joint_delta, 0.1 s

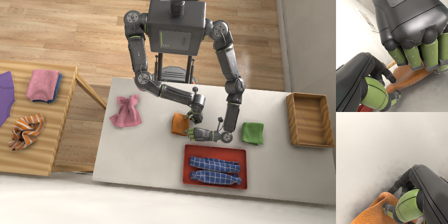R joints 80 -12 -93 66 71 -80 -18, 445 130 25, 24 -55 -80, -1 82 -57, 8, tips 14 30 124, 16 64 126, 7 43 69, -10 41 62, -21 39 56. L joints 50 31 -52 47 141 -81 -102, 533 131 23, 0 -72 -69, 0 69 -72, 7, tips 15 -32 123, 16 -63 125, 7 -43 71, -10 -41 61, -21 -40 55. Torso joints 370. Base. Camera 751 34 1125, -29 -3 -96, -10 99 0

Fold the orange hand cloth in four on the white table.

R502506503511497503507519t501489500i499512499m499501504r500500503l500500503 L503506498512496505511521t500516501i499488499m500500502r500500502l500501502 B500500500
